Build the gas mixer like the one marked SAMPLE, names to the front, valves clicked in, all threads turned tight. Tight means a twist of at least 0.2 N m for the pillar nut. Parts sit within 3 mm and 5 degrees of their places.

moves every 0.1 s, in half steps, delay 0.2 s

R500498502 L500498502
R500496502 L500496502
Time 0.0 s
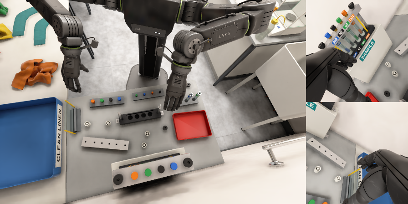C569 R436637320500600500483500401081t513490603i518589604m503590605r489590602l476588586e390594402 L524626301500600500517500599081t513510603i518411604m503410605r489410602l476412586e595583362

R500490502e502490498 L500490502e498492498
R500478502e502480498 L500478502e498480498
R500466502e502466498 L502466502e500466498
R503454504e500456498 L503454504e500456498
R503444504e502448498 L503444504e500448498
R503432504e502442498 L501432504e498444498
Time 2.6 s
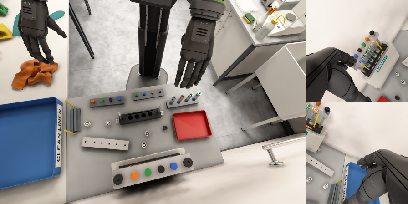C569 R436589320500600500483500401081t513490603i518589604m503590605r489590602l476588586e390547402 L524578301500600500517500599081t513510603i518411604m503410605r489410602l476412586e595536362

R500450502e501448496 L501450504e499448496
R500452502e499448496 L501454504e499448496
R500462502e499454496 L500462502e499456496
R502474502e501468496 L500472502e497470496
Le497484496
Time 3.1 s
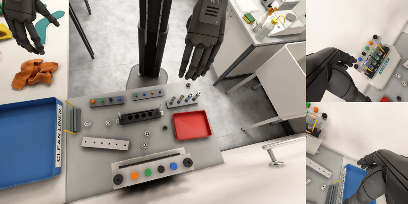C569 R436579320500600500483500401081t513490603i518589604m503590605r489590602l476588586e390537402 L524568301500600500517500599081t513510603i518411604m503410605r489410602l476412586e595526362

L502492502
hold
R501496504
hold
hold
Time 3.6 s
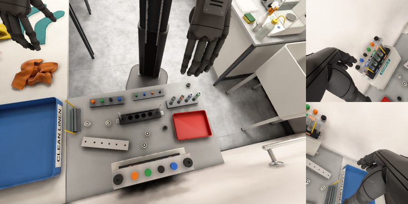C569 R436576320500600500483500401081t513490603i518589604m503590605r489590602l476588586e390533402 L524565301500600500517500599081t513510603i518411604m503410605r489410602l476412586e595522362

hold
B503499504
B512495514
B523491527
B533487539
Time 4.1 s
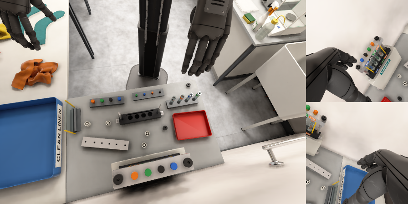C569 R436576320500600500484500401081t513490603i518589604m503590605r489590602l476588586e390533401 L525564301500600500516500599081t513510603i518411604m503410605r489410602l476412586e595522362

B541484549
B548482556
B551481560
B551481561
B549482558
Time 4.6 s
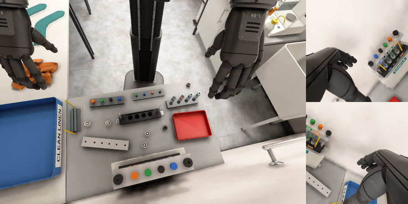C569 R447576290500600500500500400081t513490603i518589604m503590605r489590602l476588586e389533368 L537565286500600500500500600081t513510603i518411604m503410605r489410602l476412586e596522358

B545484553
B537486544
B528489534
B518493521
B508497509
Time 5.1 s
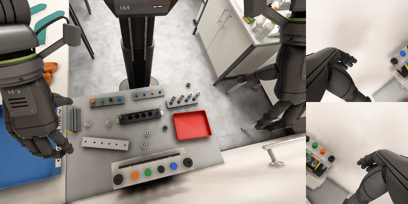C569 R465576259500600500519500402081t513490603i518589604m503590605r489590602l476588586e393533323 L555565272500600500481500598081t513510603i518411604m503410605r489410602l476412586e600522355

hold
hold
hold
hold
hold
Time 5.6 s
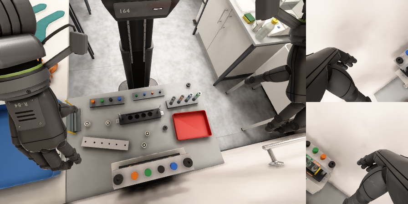C569 R468575257500600500521500402081t513490603i518589604m503590605r489590602l476588586e395533315 L558564272500600500479500598081t513510603i518411604m503410605r489410602l476412586e601522355

hold
hold
hold
hold
hold
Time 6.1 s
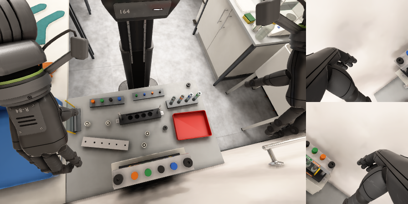C569 R468576256500600500521500402081t513490603i518589604m503590605r489590602l476588586e396533315 L558565271500600500479500598081t513510603i518411604m503410605r489410602l476412586e600522354

hold
hold
hold
Rr500498500
Ri501500500m501500500r500479500l501492504
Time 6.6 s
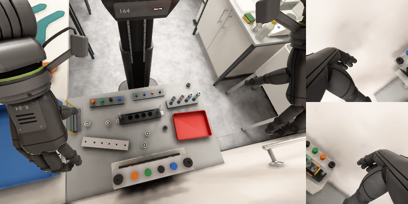C569 R468576256500600500521500402081t513490603i518589604m503590605r489590602l476588586e396533315 L558565271500600500479500598081t513510603i518411604m503410605r489410602l476412586e600522354

Ri502500500r501454487l503466504
Rm502500500r502450465l506448486
Rr502468455l505457464
Rr501490470l503479463
Rr501499487l501497480
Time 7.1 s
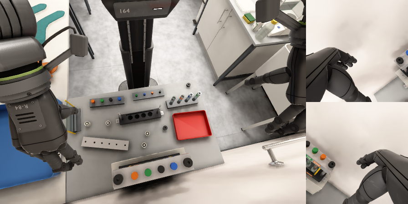C569 R468576256500600500521500402081t513490603i520589604m505590605r491538579l481542582e396533315 L558565271500600500479500598081t513510603i518411604m503410605r489410602l476412586e600522354

Rr500500496
Rr500500498l501500498
R507504509503500495500r500500498l500500498
R525518519512500486500
R551538535524502470500l500500499
R581556555540504454500l500500499
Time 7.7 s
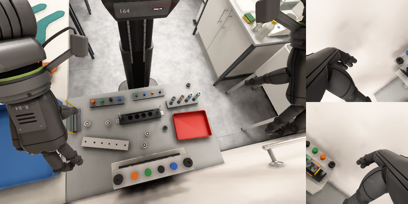C569 R469576256500600500521500402081t513489603i520589604m505590605r492534556l483532552e396533315 L558565271500600500479500598081t513510603i518411604m503410605r489410602l476412586e600522354

R606568580557510435500
R628568601580518420500
R642558619600532409500
R648538629623546402500l500501499
R643514623647560398500
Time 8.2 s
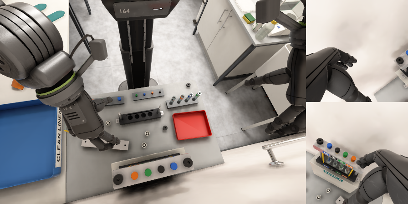C569 R486587268532591528521522405081t513489603i520589604m505590605r492534555l482532551e397540310 L558565271500600500479500598081t513510603i518411604m503410605r489410602l476412586e600522354

R628492601669574399500
R604480564691586406500
R574488520709596418500
R542518482725602432500
R512564454735606444500
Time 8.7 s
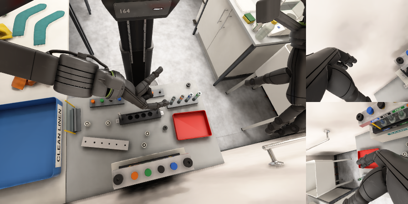C569 R515587291587500549527584453081t513489603i520589604m506590605r492534555l482533550e399559305 L558565271500600500479500598081t513510603i518411604m503410605r489410602l476412586e600522354

R483620450740606456500
R459672467738606468500
R440712503731604479500
R428730549721600491500e488612574
R420728594704594501500e487598581
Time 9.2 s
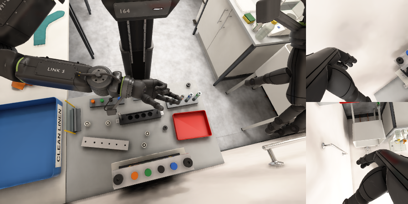C569 R518599280572473436566553553081t513489603i520589604m505590605r492534555l482533550e399586310 L558565271500600500479500598081t513510603i518411604m503410605r489410602l476412586e600522354

R420706635686586512500e487582581
R425672656664574519500e488566574
R432634661641562522500e489552566
R442598650617550524500e490540558
R454566628590538522500e492528546
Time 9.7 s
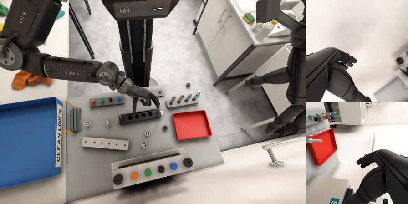C569 R501646297522579442597488520081t513489603i520589604m505590605r492534555l482533550e396606326 L558565271500600500479500598081t513510603i518411604m503410605r489410602l476412586e600522354

R467542596565526517500e497518533
R480522559538516511500
R490508530519508505500
hold
hold
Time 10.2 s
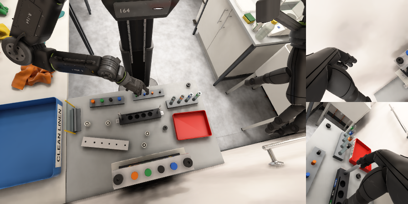C569 R492661323501600497599498488081t513489603i520589604m505590605r492534555l482533550e394612335 L558565271500600500479500598081t513510603i518411604m503410605r489410602l476412586e600522354

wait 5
R501498504
hold
hold
R498500502
hold
Rt500502500i500496501m500498500
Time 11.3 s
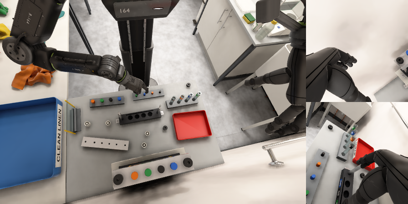C569 R491661325500600500599500487081t513489603i520589604m505590605r492534555l482533550e394612335 L558565271500600500479500598081t513510603i518411604m503410605r489410602l476412586e600522354

R505506489500506500500t500507501i500490501m500493500
R510516472500514500500t500512501i500486501m500488500
R519530449500526500500t500515501i500488500m500488500
R524542428500536500500t500513500i500489500m500488500
R530548415498542500500t500512500i500490500m500488500
R533552406498546498500t500506500i500496500m500490500
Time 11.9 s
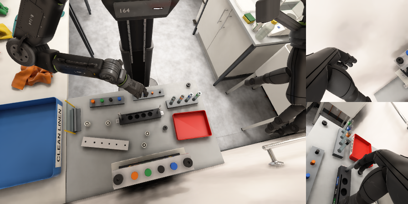C569 R493664319500600500598500478059t513503605i520573605m505577605r492534555l482533550e396613335 L558565271500600500479500598081t513510603i518411604m503410605r489410602l476412586e600522354

R535554404498548498500t500505500i500496500m500495500
R535556402498550498500t500503500
R535556402498550498500t501521496i499488498m500491498r500500499l500500499
R535556402498550498500t500501500i500499500m500498500r500500501l500499500
R535556402496550501500r500500501
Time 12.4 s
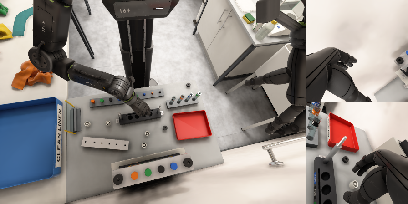C569 R500675300501600500586500449039t513514604i520565606m505566605r492534555l482533550e407622336 L558565271500600500479500598081t513510603i518411604m503410605r489410602l476412586e600522354

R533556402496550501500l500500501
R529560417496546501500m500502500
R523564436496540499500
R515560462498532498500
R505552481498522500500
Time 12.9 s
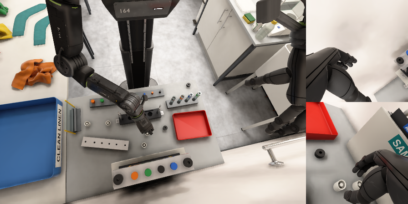C569 R506687281501600499564499423037t513514605i520564606m505564605r492534556l482533550e425629336 L558565271500600500479500598081t513510603i518411604m503410605r489410602l476412586e600522354

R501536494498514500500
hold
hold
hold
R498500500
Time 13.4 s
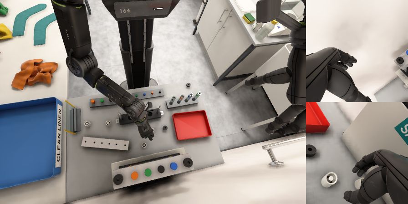C569 R508696277501600498554498416038t513514605i520564606m505565605r492534556l482533550e434632338 L558565271500600500479500598081t513510603i518411604m503410605r489410602l476412586e600522354

hold
R503498504500498500500
R514492512500494500500
R529486522500488500500e505498491
R545478532500482500500e510498488
R554478539500480500500e517498490
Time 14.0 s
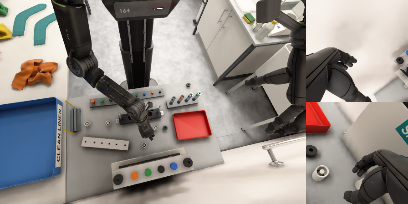C569 R509695278501600498555498417038t513514605i520564606m505565605r492534556l482533550e435632338 L558565271500600500479500598081t513510603i518411604m503410605r489410602l476412586e600522354

R554488539500478498500
R545500532500482498500
R527514520500486498500
R512520510500492500500
R503516506
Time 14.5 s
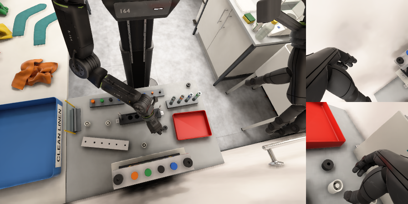C569 R519693284501600498566498425038t513514605i520564606m505565605r492534556l482533550e437632337 L558565271500600500479500598081t513510603i518411604m503410605r489410602l476412586e600522354

hold
R498502502
hold
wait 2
R498514502t500503500i500498500m500499500
R498530502r500500499
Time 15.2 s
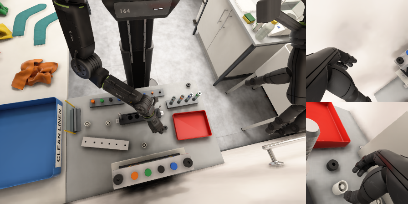C569 R520696285501600498567498426038t513514605i520564606m505565605r492534556l482533550e439632337 L558565271500600500479500598081t513510603i518411604m503410605r489410602l476412586e600522354

R499544504t500509499i500496499m500496499r500500498l501500499
R498548502t500501500i500499500m500499500r500500499
R498542502t500506499i500496500m500497500
R498534502t500498500i501500500m500499500r500500501
Rm500499500
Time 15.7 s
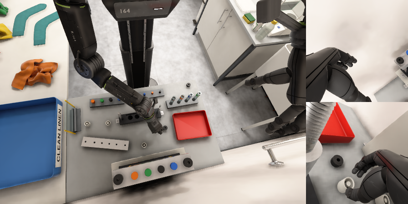C569 R520703285501600498567498426030t513520604i520561605m505562605r492534555l482533550e442633338 L558565271500600500479500598081t513510603i518411604m503410605r489410602l476412586e600522354

Ri500501500
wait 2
Rt500502500i500498500m500498500
Rt500504500i500495500m500496500
Ri500495500m500496500
Rt500504500i500495500m500496500
